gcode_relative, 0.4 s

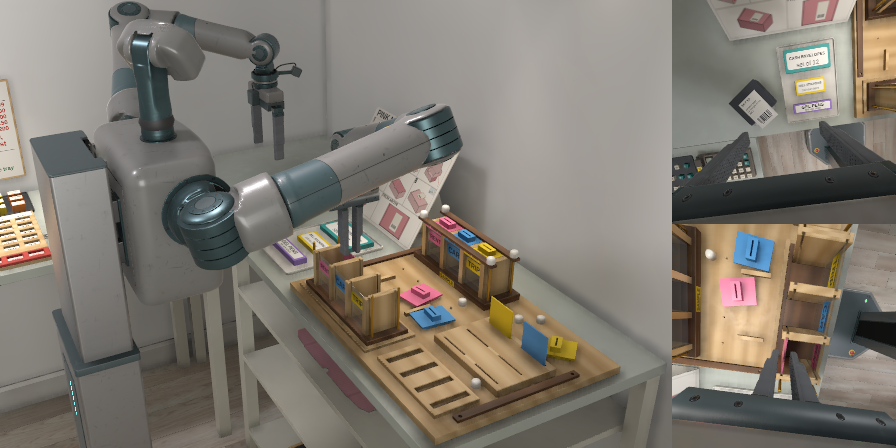R 492 60 136, 0 0 -100, -100 0 0, 20. L 455 445 269, 0 0 -100, 0 -100 0, 128. Base. Camera -305 -1423 1040, 41 80 -45, 89 -46 -1

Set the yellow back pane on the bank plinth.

T1 G91 G1 X30.1 Y-51.4 Z14.0
